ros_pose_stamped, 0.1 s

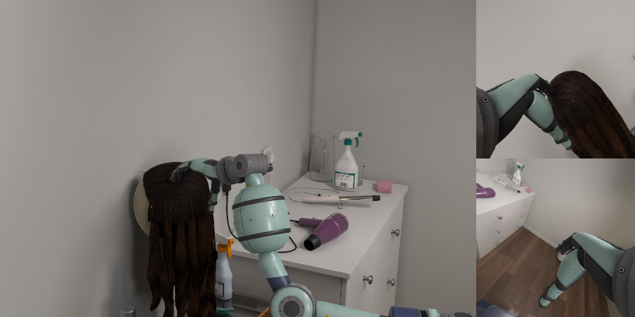R 377 66 1263, 0 0 -100, 100 0 0, 96, tips 15 -12 123, 21 106 124, 4 106 125, -13 107 122. L 119 877 1231, 15 49 -86, -24 -83 -51, 96, tips 15 12 123, 20 -108 123, 4 -106 125, -13 -107 122. Camera -1151 169 1743, 87 41 -28, 43 -90 1
right_pose: {position: {x: 0.3769, y: 0.0658, z: 1.2634}, orientation: {x: 0.707, y: 0.707, z: 0.000, w: 0.000}}
right_gripper: {position: 0.0960}
right_thumb: {thumb_x: 0.0149, thumb_y: -0.0120, thumb_z: 0.1231}
right_index: {index_x: 0.0211, index_y: 0.1056, index_z: 0.1242}
right_middle: {middle_x: 0.0039, middle_y: 0.1063, middle_z: 0.1253}
right_ring: {ring_x: -0.0126, ring_y: 0.1067, ring_z: 0.1216}
left_pose: {position: {x: 0.1192, y: 0.8767, z: 1.2314}, orientation: {x: -0.955, y: 0.135, z: -0.043, w: 0.262}}
left_gripper: {position: 0.0960}
left_thumb: {thumb_x: 0.0150, thumb_y: 0.0120, thumb_z: 0.1231}
left_index: {index_x: 0.0200, index_y: -0.1076, index_z: 0.1231}
left_middle: {middle_x: 0.0040, middle_y: -0.1062, middle_z: 0.1253}
left_ring: {ring_x: -0.0126, ring_y: -0.1069, ring_z: 0.1215}

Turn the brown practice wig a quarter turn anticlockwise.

right_pose: {position: {x: 0.3775, y: 0.0666, z: 1.2632}, orientation: {x: 0.707, y: 0.707, z: 0.000, w: 0.000}}
left_pose: {position: {x: 0.1517, y: 0.8684, z: 1.2284}, orientation: {x: -0.964, y: 0.073, z: -0.023, w: 0.256}}
left_index: {index_x: 0.0230, index_y: -0.1025, index_z: 0.1251}
